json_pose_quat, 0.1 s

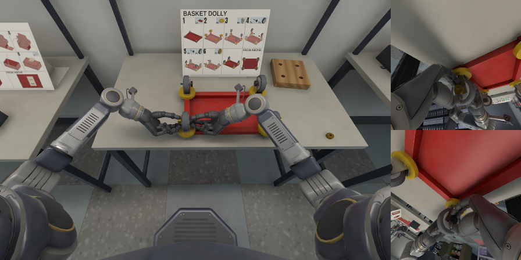R 474 7 86, -3 100 0, 9 0 -100, 18, tips 17 30 124, 24 63 125, 5 63 125, -10 43 56, -22 42 51. L 471 70 85, 3 -100 0, 22 1 98, 26, tips 13 -26 124, 24 -68 125, 6 -66 125, -10 -42 56, -22 -42 51. Base. Head 0 57. Camera 102 0 599, 54 0 -84, 0 -100 0
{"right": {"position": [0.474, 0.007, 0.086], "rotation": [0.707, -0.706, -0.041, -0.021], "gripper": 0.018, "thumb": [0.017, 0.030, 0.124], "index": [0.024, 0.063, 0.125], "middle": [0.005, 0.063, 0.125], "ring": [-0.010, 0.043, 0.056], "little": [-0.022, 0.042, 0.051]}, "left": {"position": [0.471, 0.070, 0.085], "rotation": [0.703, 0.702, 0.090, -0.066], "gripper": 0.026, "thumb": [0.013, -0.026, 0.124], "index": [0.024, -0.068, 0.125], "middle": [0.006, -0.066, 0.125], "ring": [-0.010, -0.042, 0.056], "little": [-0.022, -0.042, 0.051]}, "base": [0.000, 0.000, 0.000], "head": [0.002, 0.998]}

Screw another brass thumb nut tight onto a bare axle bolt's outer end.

{"right": {"position": [0.475, 0.008, 0.086], "rotation": [0.688, -0.685, -0.178, -0.160], "gripper": 0.003, "thumb": [0.016, 0.047, 0.119], "index": [0.022, 0.053, 0.122], "middle": [0.006, 0.056, 0.122], "ring": [-0.010, 0.043, 0.055], "little": [-0.021, 0.042, 0.051]}, "left": {"position": [0.472, 0.070, 0.084], "rotation": [0.679, 0.670, 0.224, -0.201], "gripper": 0.023, "thumb": [0.015, -0.026, 0.124], "index": [0.024, -0.065, 0.125], "middle": [0.007, -0.063, 0.125], "ring": [-0.010, -0.040, 0.066], "little": [-0.021, -0.039, 0.060]}}
